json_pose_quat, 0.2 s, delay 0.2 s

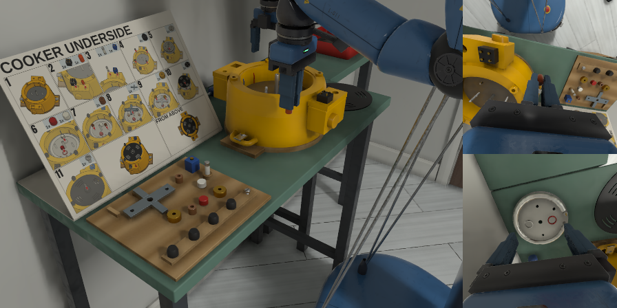R 550 -335 74, 0 0 -100, -98 21 0, 94. L 338 85 140, 0 1 -100, 18 98 1, 12. Base. Camera 88 840 520, 38 -75 -54, -89 -45 0
{"right": {"position": [0.550, -0.335, 0.074], "rotation": [0.000, -0.629, 0.778, 0.001], "gripper": 0.094}, "left": {"position": [0.338, 0.085, 0.140], "rotation": [0.000, 0.092, 0.996, 0.003], "gripper": 0.012}, "base": [0.000, 0.000, 0.000]}

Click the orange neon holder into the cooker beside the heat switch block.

{"left": {"position": [0.305, 0.004, 0.169], "rotation": [-0.001, 0.130, 0.991, 0.000], "gripper": 0.000}}
